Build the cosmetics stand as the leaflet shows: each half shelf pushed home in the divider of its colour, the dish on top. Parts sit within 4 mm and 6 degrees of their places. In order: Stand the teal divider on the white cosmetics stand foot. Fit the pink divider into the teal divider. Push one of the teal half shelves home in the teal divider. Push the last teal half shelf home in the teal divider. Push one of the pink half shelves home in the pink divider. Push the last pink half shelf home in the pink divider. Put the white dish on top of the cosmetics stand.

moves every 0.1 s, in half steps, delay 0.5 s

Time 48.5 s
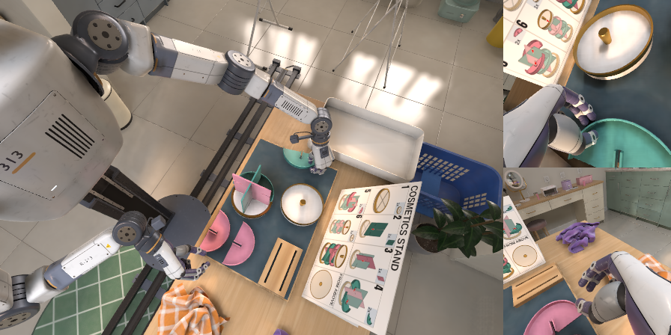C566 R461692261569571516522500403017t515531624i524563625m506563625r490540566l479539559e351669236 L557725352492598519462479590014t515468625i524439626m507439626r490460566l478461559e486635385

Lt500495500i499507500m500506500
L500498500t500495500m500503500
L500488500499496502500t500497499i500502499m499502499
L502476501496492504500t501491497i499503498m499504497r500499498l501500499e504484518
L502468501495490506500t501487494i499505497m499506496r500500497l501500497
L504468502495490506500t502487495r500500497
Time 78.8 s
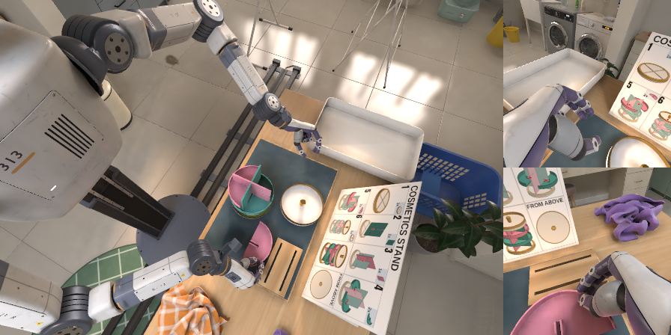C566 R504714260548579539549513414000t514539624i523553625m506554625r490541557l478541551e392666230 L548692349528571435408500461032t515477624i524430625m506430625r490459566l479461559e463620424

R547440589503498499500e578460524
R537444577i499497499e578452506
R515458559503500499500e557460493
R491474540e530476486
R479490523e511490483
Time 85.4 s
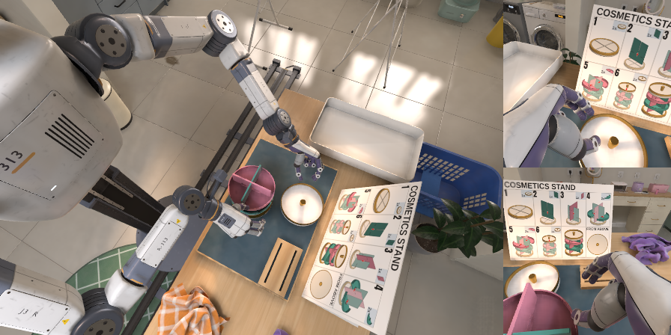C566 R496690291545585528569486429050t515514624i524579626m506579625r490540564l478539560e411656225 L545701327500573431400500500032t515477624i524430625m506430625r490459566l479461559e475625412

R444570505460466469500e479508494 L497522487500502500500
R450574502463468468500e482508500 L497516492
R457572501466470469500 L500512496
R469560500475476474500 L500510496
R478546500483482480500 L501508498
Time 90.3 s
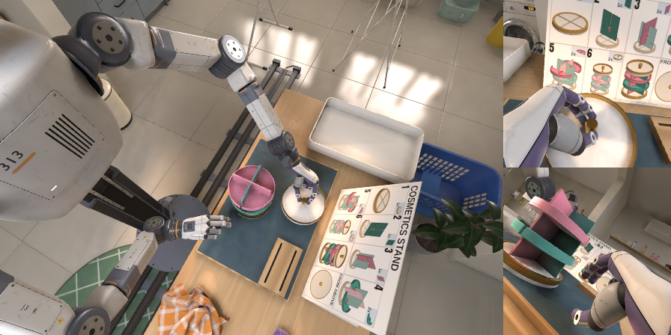C566 R471718291576565504565424503050t515514625i524579626m506579625r490540566l478539560e401659222 L543714313492573432401500512013t514468624i524439625m506440624r491459557l479459552e479634400

L473416433
L469414433
L457412438
L443410444500498500500
L423418461
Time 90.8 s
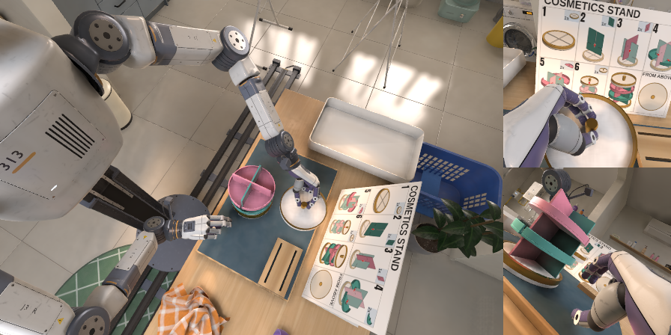C566 R471718291576565504565424503050t515514625i524579626m506579625r490540566l478539560e401659222 L540699303492573432401500512013t514468624i524439625m506440625r490458557l478458551e483626402

L404434485e493484523
L395450517501500503500
L396462546
L405474573t504484495i498510497m500504499r500499499
L420484592499498502500
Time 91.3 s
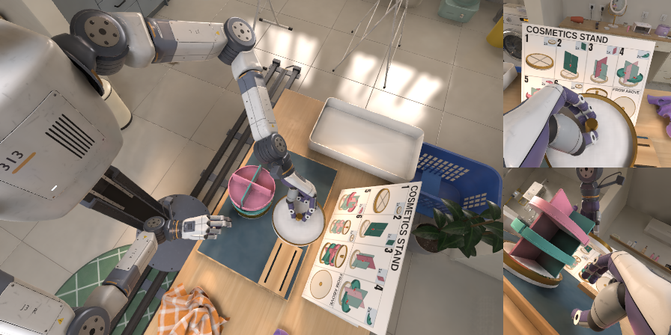C566 R471718291576565504565424503050t515514625i524579626m506579625r490540566l478539560e401659222 L528679289493574433401500510013t514468624i524439625m506440625r490458557l478458551e486621401

L438494601
L450502604
L460512592502500501500
L469520570
L481526542
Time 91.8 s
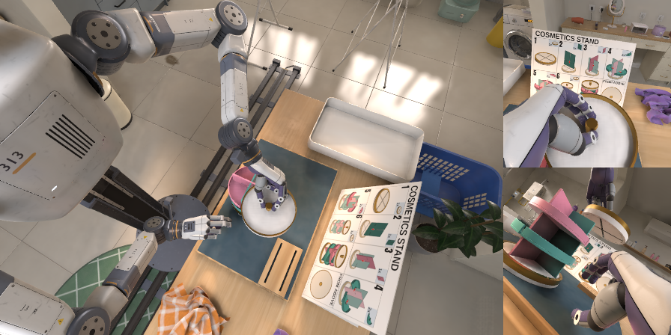C566 R471718291576565504565424503050t515514625i524579626m506579625r490540566l478539560e401659222 L506670300493574433400499509013t515468624i524439626m506440625r490457556l478458551e478615415

L492524521
L499516506
hold
hold
L500500500
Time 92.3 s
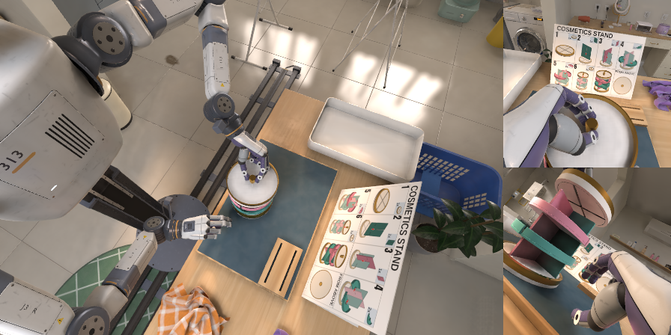C566 R471718291576565504565424503050t515514625i524579626m506579625r490540566l478539560e401659222 L497673320493574433400498509013t515468624i524438626m506440625r490457556l478458551e467603428

hold
hold
L500502500504502497500
L499504502506506496500
L499506502
L499508502
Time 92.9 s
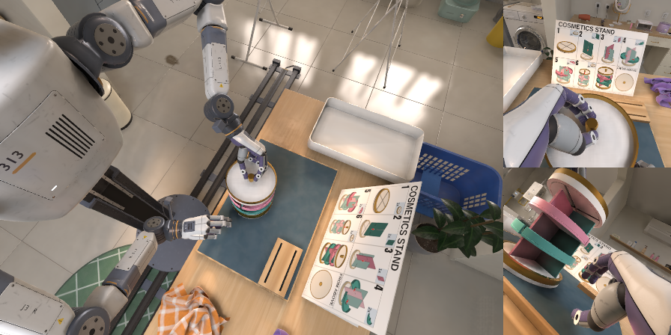C566 R471718291576565504565424503050t515514625i524579626m506579625r490540566l478539560e401659222 L497675320493574433400498509013t515468624i524439626m506440625r490457556l478458551e467603428

L500510500
L500510500
L500510500
L500510500
L498510499
L500508500
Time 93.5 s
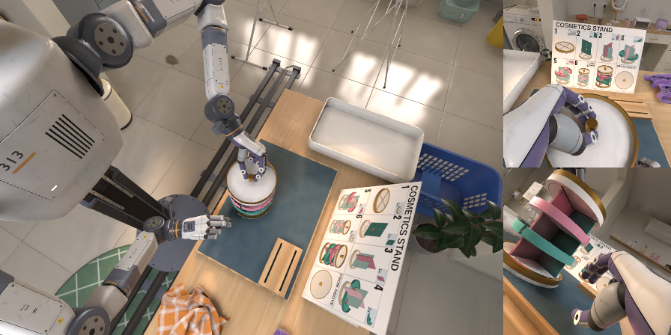C566 R471718291576565504565424503050t515514624i524579626m506579625r490540566l478539560e401659222 L496677321492576436401499511013t515468624i524439626m506440625r490457556l478458551e467604428

hold
hold
hold
R499494497 L500502500t501492498i499506498m500502499
R498488495 Lt500501500i500501500m500501500
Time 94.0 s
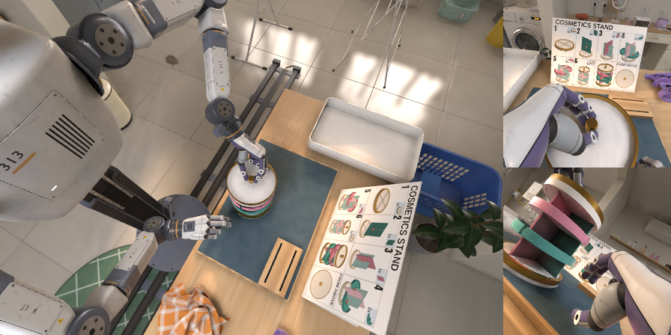C566 R471718291576565504565424503050t515514625i524579626m506579625r490540566l478539560e401659222 L496679320492576436401499511013t515468624i524439626m506440625r490457556l478458551e467606427

R496480491 Lt500502500i500498500m500498500
R495474488 Lt500504500i500496500m500495500
R491470482e501484471 Lt500510500i500489500m500488500r500501502l500501502
R488472474 L499496502t500514500i500485499m500485500r500503503l500502504
R485478468 L500484504t500510500i499489500r500502506l500501503
R483482462 L503468513i499495500r500501504l501502503
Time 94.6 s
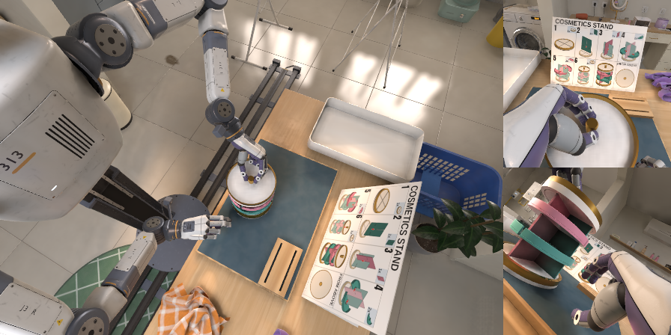C566 R471717291576565504565424503050t515514625i524579626m506579625r490540566l478539560e401659220 L497680320492576436401499511015t515469624i524438626m507440625r490457556l478458551e467606427

R480494463 L503452524l501502503
R481504466 L503444538i500501500r500500502l501501503
R486514475 L506446559r500500502
R492516485 L509454576r500500502
R496518491 L510464581r500500502l500500501
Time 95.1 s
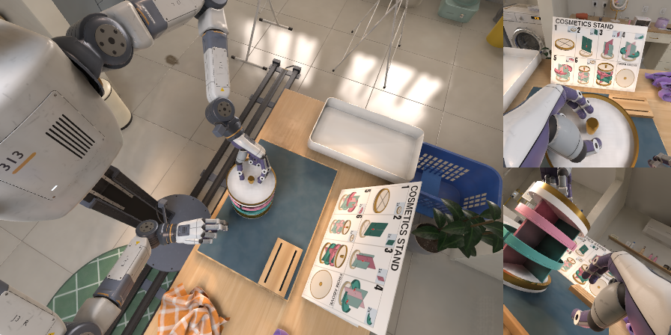C566 R468710285576565504565424503050t515514625i524579626m506579625r490540566l478539560e399655212 L496678321492576436401499511044t515483624i524423626m507424625r490460561l478460555e466604428

R496514494 L509472576r500500502l500500501
R497510496 L507478557r500500502l500500501e455452513
R498506495 L504486540e466472510
R499504497 L503492521
R501504498 L502496514
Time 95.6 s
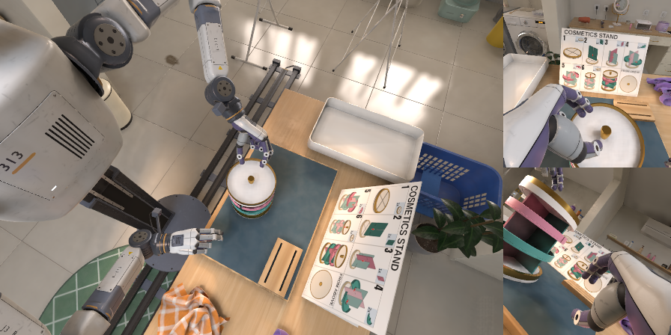C566 R465712279576565504565424503050t515514625i524579626m506579625r490540566l478539560e396654209 L498666333492576436401499511045t515483624i524423626m507423625r490460564l479461558e457584434

hold
hold
hold
hold
hold
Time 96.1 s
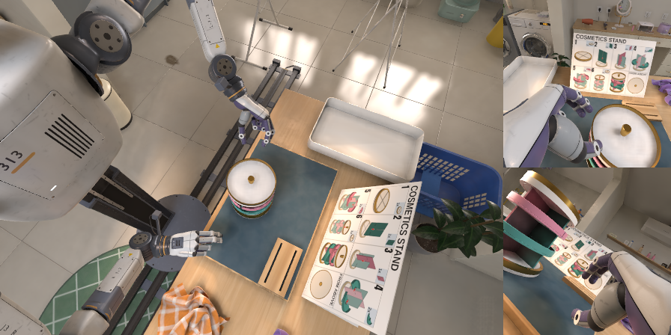C566 R464714278576565504565424503050t515514625i524579626m506579625r490540566l478539560e396654210 L499662344492576436401499511045t515483624i524423626m507423625r490460566l478461559e450576437

hold
hold
hold
hold
hold
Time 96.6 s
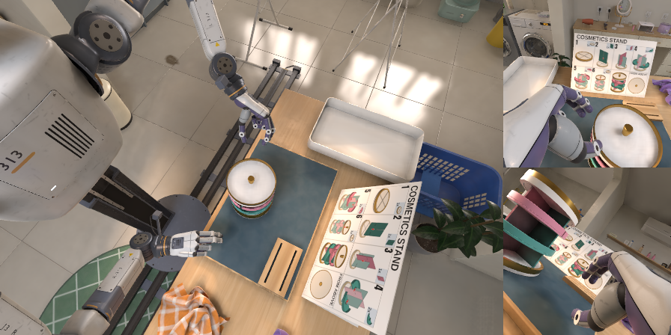C566 R464714278576565504565424503050t515514625i524579626m506579625r490540566l478539560e396654210 L499662345492576436401499511045t515483624i524423626m507423625r490460566l478461559e450576437

hold
hold
hold
hold
hold
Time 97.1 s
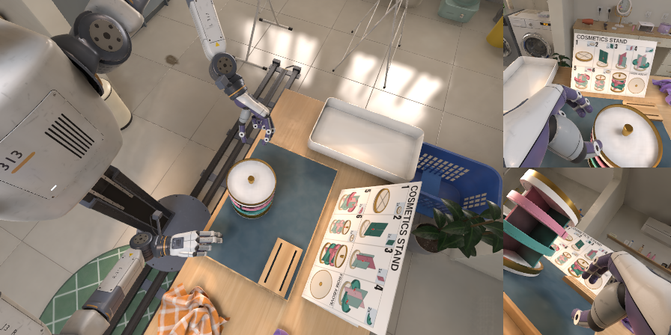C566 R464714278576565504565424503050t515514624i524579626m506579625r490540566l478539560e396654210 L499662345492576436401499511045t515483624i524423626m507423625r490460566l478461559e450576437

done
